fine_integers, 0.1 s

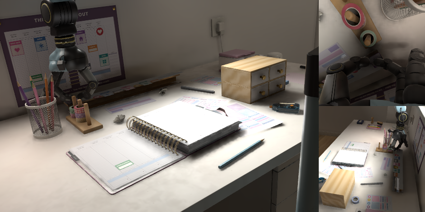R 752 -124 46, 1 0 -100, 75 66 1, 7, tips 0 -17 157, 30 112 168, 0 14 159, -30 112 167. Base. Camera -101 385 361, 64 -68 -36, -74 -66 -9
75228,-12411,4579,12851,28564,75,699,0,-1672,15717,3034,11183,16754,0,1356,15880,-3034,11214,16732,0,0,0

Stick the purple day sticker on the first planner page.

75162,-12364,5617,12864,28579,64,807,0,-1726,15819,3034,12181,15956,0,1461,15987,-3034,12212,15934,0,0,-2
